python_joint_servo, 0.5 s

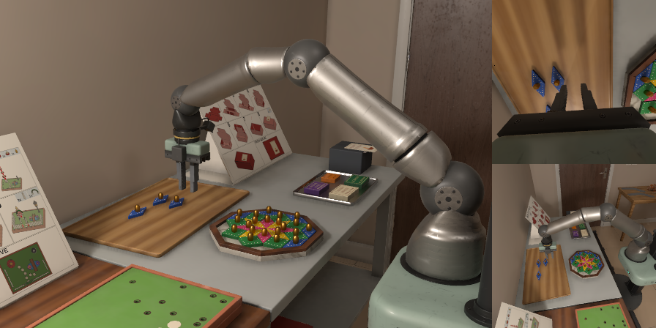R joints -3 48 -12 67 10 66 83, 686 -38 66, 0 0 -100, -100 4 0, 26. Torso joints 409. Camera -93 1085 526, 46 -84 -28, -88 -48 1
arm.servo_j([-0.057, 0.839, -0.215, 1.178, 0.176, 1.147, 1.446])
arm.gripper.move(0.026)
torso.move(0.409)

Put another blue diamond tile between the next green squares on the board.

arm.servo_j([-0.023, 0.979, -0.186, 0.942, 0.164, 1.233, 1.354])
